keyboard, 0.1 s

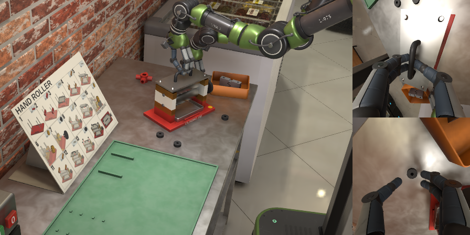R 132 967 1842, -1 100 0, 68 0 -73, 38, tips 0 -28 145, 12 27 146, -12 27 147. L 87 830 1619, 25 93 -27, -65 37 66, 5, tips 0 12 145, 12 -10 147, -12 -10 146. Base. Camera 1859, 4 54 84, 100 -7 0

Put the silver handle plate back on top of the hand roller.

L> w1 x5
